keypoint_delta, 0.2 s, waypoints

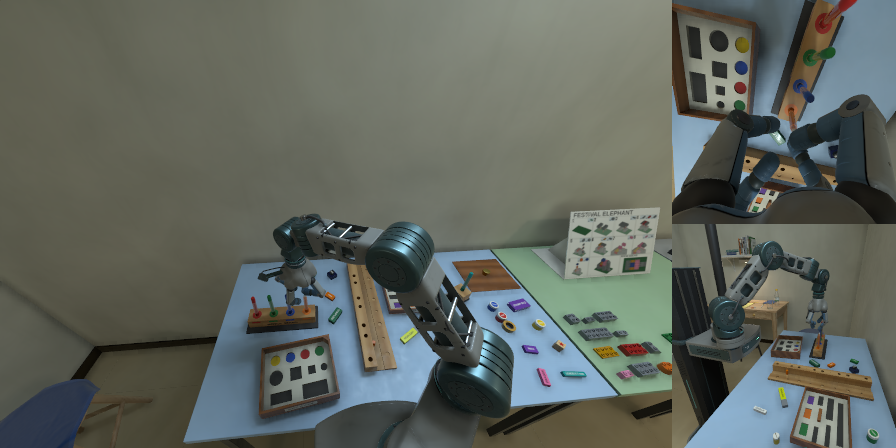R -114 631 438, 0 100 0, 38 0 93, 21, tips 0 -20 157, 21 0 124, 0 20 157, -21 0 125. Base. Camera 1570, 0 61 79, 100 0 0

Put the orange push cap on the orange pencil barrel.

R637556454511499493491499507t500499500i500500501m500500500r499500500 B500500500
